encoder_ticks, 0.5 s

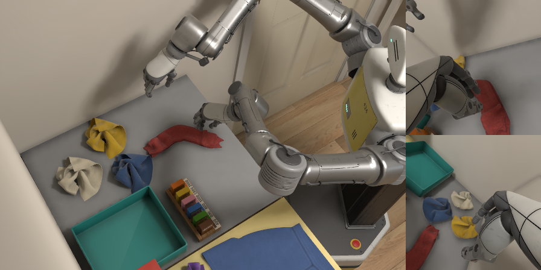R joints 117 44 -104 84 101 -46 29, 773 -54 275, 6 -9 -99, 83 56 0, 34, tips 13 16 134, 16 86 136, 7 47 80, -11 43 72. L joints 104 39 -93 106 -126 61 -91, 609 -39 97, 17 -5 -99, -95 28 -17, 15, tips 16 -35 135, 25 -66 136, 7 -66 136, -11 -66 131. Torso joints 581. Base. Camera 737 869 1504, -7 -52 -85, -100 3 6
3384,2552,860,3008,3194,1529,2381,34,13,16,134,16,86,136,7,47,80,-11,43,72,3227,2491,987,3254,612,2739,1013,15,16,-35,135,25,-66,136,7,-66,136,-11,-66,131,581,0,0,2048

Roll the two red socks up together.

3389,2555,878,3051,3200,1537,2380,34,13,16,134,16,85,136,7,47,80,-11,43,71,3227,2491,987,3254,613,2739,1012,15,16,-35,134,25,-66,135,7,-66,136,-11,-66,131,580,0,0,2048
